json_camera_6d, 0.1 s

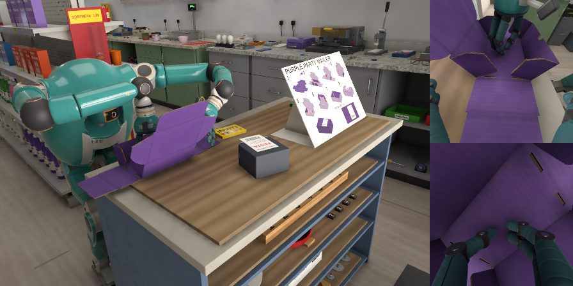R -207 49 1101, 10 95 30, 99 -10 -2, 15, tips 0 -17 145, 12 16 146, -12 16 146. L -91 -20 1186, -55 79 -27, -70 -26 67, 126, tips 0 102 126, 12 -102 129, -12 -102 129. Base. Camera 513, -5 -91 -41
{"right": {"position": [-0.207, 0.049, 1.101], "rotation": [-0.009, -0.303, 0.953, 0.995, -0.101, -0.022], "gripper": 0.015, "thumb": [0.000, -0.017, 0.145], "index": [0.012, 0.016, 0.146], "middle": [-0.012, 0.016, 0.146]}, "left": {"position": [-0.091, -0.020, 1.186], "rotation": [-0.463, -0.553, -0.693, -0.696, -0.258, 0.670], "gripper": 0.126, "thumb": [0.000, 0.102, 0.126], "index": [0.012, -0.102, 0.129], "middle": [-0.012, -0.102, 0.129]}, "base": [0.000, 0.000, 0.000]}

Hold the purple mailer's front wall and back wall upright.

{"right": {"position": [-0.207, 0.056, 1.104], "rotation": [-0.009, -0.305, 0.952, 0.994, -0.104, -0.024], "gripper": 0.020, "thumb": [0.000, -0.020, 0.147], "index": [0.012, 0.016, 0.147], "middle": [-0.012, 0.016, 0.147]}, "left": {"position": [-0.103, -0.009, 1.176], "rotation": [-0.431, -0.597, -0.677, -0.696, -0.257, 0.671], "gripper": 0.126, "thumb": [0.000, 0.102, 0.126], "index": [0.012, -0.103, 0.128], "middle": [-0.012, -0.102, 0.129]}, "base": [0.000, 0.000, 0.000]}
